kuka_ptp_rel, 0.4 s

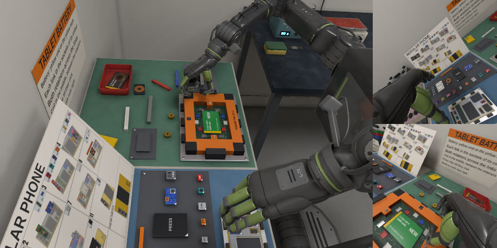R joints 104 68 -106 117 82 -42 47, 474 -196 67, -4 36 -93, 97 22 4, 24, tips 16 19 107, 17 72 108, 6 43 74, -10 40 66, -22 40 60. L joints 113 70 -73 118 88 -96 47, 409 295 247, 0 0 -100, -100 0 0, 96, tips 15 12 123, 21 -106 124, 4 -106 125, -13 -107 122, -28 -104 102. Torso joints 337. Base. Camera 575 534 710, -7 -68 -73, -100 3 7

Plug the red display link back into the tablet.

R: PTP_REL {A1 1.64, A2 -1.96, A3 -1.27, A4 -12.39, A5 17.19, A6 -0.89, A7 -29.06}
R: GRIP(8.6)
R: SET_thumb({thumb_x 0.4, thumb_y 6.0, thumb_z 0.6})
R: SET_index({index_x 1.1, index_y -4.6, index_z 0.3})
L: PTP_REL {A1 0.54, A2 -0.45, A3 0.24, A4 -0.66, A5 0.36, A6 -0.63, A7 -0.20}
SET_torso({t1 -5.0})
